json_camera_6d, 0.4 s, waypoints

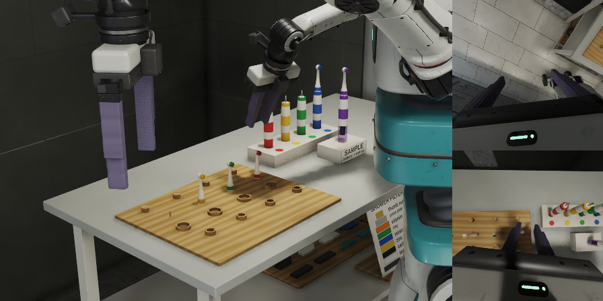R 79 -78 1892, -23 72 65, 81 -23 54, 35. L -127 12 1027, 2 93 36, 17 -36 92, 128. Base. Camera 769, -2 -93 -36
{"right": {"position": [0.079, -0.078, 1.892], "rotation": [-0.539, -0.652, 0.534, 0.811, -0.230, 0.538], "gripper": 0.035}, "left": {"position": [-0.127, 0.012, 1.027], "rotation": [-0.986, -0.039, 0.163, 0.166, -0.357, 0.919], "gripper": 0.128}, "base": [0.000, 0.000, 0.000]}

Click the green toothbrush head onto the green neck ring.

{"right": {"position": [0.008, -0.007, 1.827], "rotation": [-0.545, -0.646, 0.535, 0.807, -0.228, 0.545], "gripper": 0.035}, "left": {"position": [-0.126, 0.012, 1.027], "rotation": [-0.986, -0.039, 0.163, 0.166, -0.358, 0.919], "gripper": 0.128}, "base": [0.000, 0.000, 0.000]}
